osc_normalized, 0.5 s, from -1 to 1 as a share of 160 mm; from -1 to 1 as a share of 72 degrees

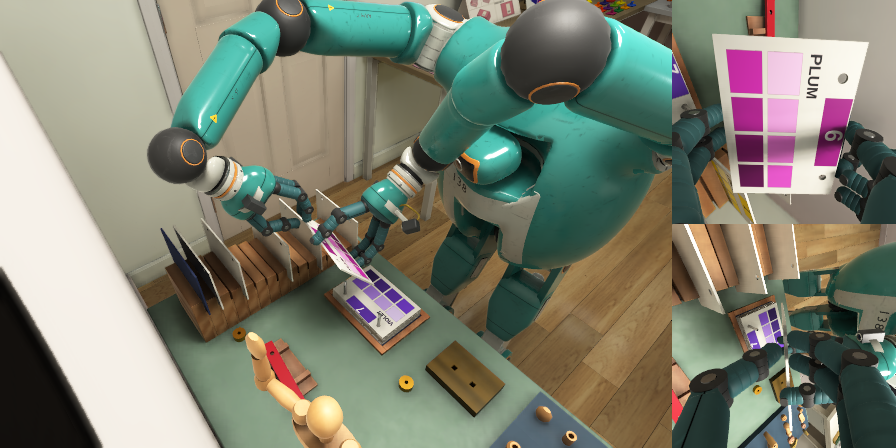R 458 -149 1000, -65 11 -75, -74 14 66, 5, tips 0 -10 145, 12 11 146, -12 11 146. L 418 -85 947, 78 -13 -62, 61 -9 79, 101, tips 0 61 145, 12 -57 146, -12 -57 146. Base. Camera 728 307 1472, -45 -58 -68, -78 62 -1

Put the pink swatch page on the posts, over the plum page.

[0.405, -0.372, 0.055, -0.015, -0.216, 0.049, 0.89, 0.000, -0.008, 0.000, 0.000, 0.008, 0.001, 0.000, 0.000, 0.000, -0.145, 0.097, -0.172, 0.026, 0.235, 0.038, -0.36, 0.000, 0.000, 0.000, 0.000, 0.000, 0.000, 0.000, 0.000, 0.000, 0.000, 0.000, 0.000]
